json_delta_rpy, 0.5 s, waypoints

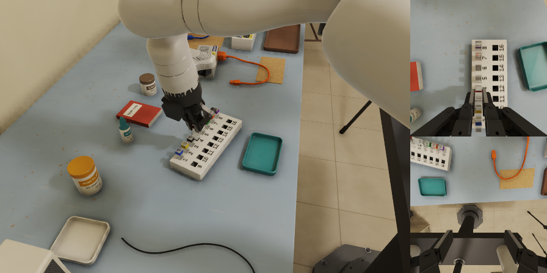R 435 -151 252, 0 0 -100, 0 -100 0, 85. L 676 83 85, -6 -25 -97, -97 24 0, 12. Camera 482 566 547, 24 -67 -70, -95 -30 -3

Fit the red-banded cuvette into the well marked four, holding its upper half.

{"right": {"position": {"x": 0.1, "y": 0.0, "z": 0.0}}, "left": {"position": {"x": 0.6, "y": 0.0, "z": -10.3}, "grip": 0.09}}
